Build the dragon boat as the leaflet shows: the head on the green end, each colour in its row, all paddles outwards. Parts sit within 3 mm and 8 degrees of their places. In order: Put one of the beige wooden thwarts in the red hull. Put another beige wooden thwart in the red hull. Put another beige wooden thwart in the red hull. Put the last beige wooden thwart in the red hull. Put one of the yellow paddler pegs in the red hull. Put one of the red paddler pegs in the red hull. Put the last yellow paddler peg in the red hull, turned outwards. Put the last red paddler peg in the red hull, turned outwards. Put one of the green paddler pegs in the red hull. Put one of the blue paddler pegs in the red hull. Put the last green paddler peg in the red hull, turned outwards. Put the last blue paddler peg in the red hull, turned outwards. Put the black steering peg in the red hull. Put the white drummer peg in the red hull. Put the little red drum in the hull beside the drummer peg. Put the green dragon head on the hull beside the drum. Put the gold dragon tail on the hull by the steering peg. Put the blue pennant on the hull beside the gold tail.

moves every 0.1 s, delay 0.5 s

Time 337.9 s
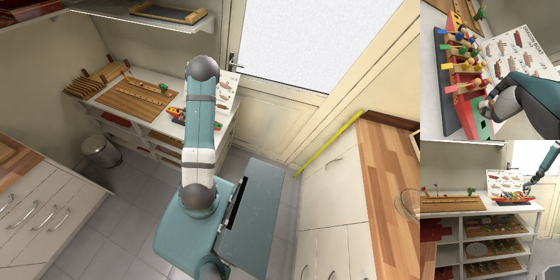C555 R495687425517599502484501599007t515531624i515560626m506545563e492559350 E435555

hold
hold
Rt501506499i501494498
Rt500502500i500498500
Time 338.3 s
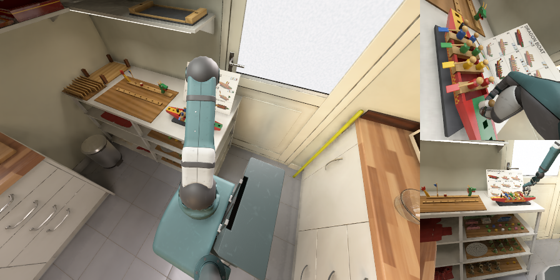C555 R495689425517599502484501599007t515531624i515560626m506545563e492561351 E435555

Rt500499500i500501500
Rt500497500i500503500
Rt500495500i499505500
Rt500494500i499508499m500499505
Rt501499500i500505499m500499504
Ri500502500m500499507
R500499500
R499493500i500499500m500501504
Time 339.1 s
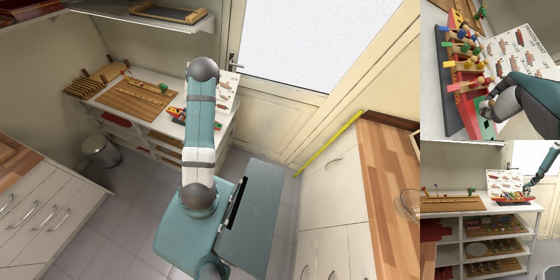C555 R495689425517599502484501599010t515528624i515562626m506545563e492561351 E435555

R498485500m500501503
R497472502500499500500
R497462505m500500502
R498459508
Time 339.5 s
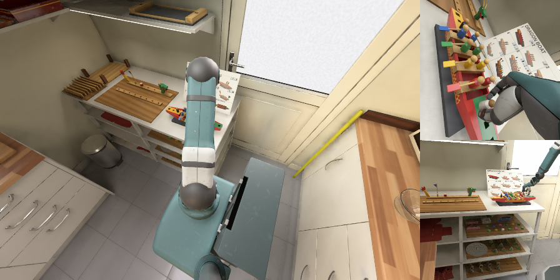C555 R495689425517599502484501599015t515526624i515569626m507543569e492561351 E435555

R500462513m500500501
R503468523m500500501
R504476533
R505485541
